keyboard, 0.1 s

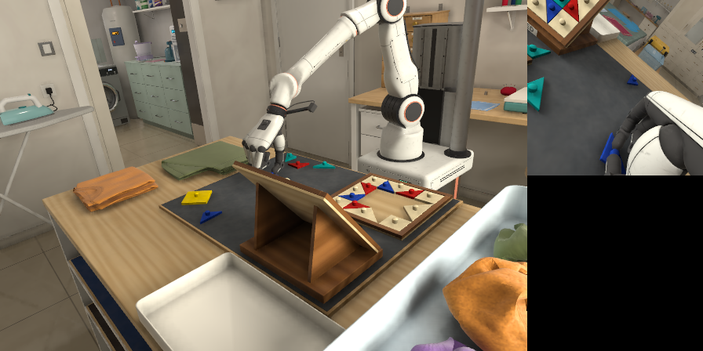R -26 484 1094, 0 100 0, -67 0 -74, 0, tips 24 49 154, 26 80 156, 9 62 99, -14 57 88, -30 56 79. Base. Camera 510, -4 40 92, 99 10 0

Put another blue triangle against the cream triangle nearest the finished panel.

> d2 r7 s3 x1 middle 0 1 -2 ring 0 1 0 little -1 1 -1
